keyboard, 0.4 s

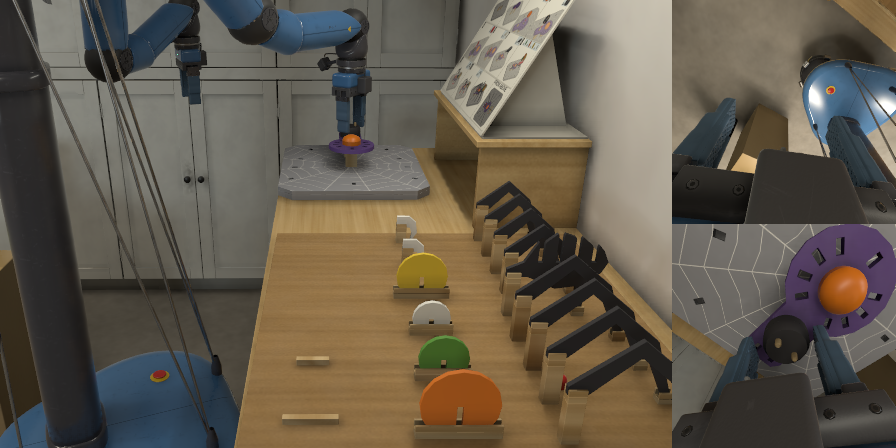R 38 368 1507, 1 100 0, -54 0 -84, 58. L -381 344 1713, 0 100 1, 39 1 -92, 94. Base. Camera 470, 0 38 92, 100 -1 0

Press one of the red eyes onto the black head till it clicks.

R> r69
